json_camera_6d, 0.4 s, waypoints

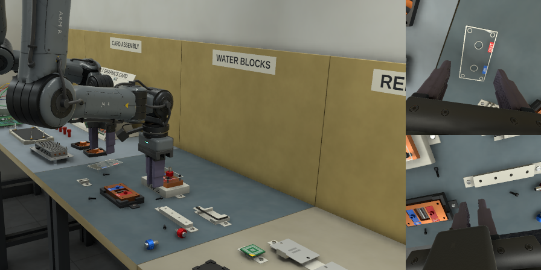R -125 119 1191, -4 97 25, 59 22 -78, 18. L -338 42 1531, -3 97 25, 79 17 -59, 72. Base. Camera 505, 3 -97 -25
{"right": {"position": [-0.125, 0.119, 1.191], "rotation": [0.805, -0.119, 0.581, 0.592, 0.221, -0.775], "gripper": 0.018}, "left": {"position": [-0.338, 0.042, 1.531], "rotation": [0.613, -0.179, 0.769, 0.789, 0.173, -0.589], "gripper": 0.072}, "base": [0.000, 0.000, 0.000]}

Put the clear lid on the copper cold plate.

{"right": {"position": [-0.121, 0.091, 1.209], "rotation": [0.805, -0.119, 0.581, 0.592, 0.220, -0.775], "gripper": 0.018}, "left": {"position": [-0.333, 0.069, 1.541], "rotation": [0.609, -0.181, 0.772, 0.793, 0.173, -0.584], "gripper": 0.072}, "base": [0.000, 0.000, 0.000]}
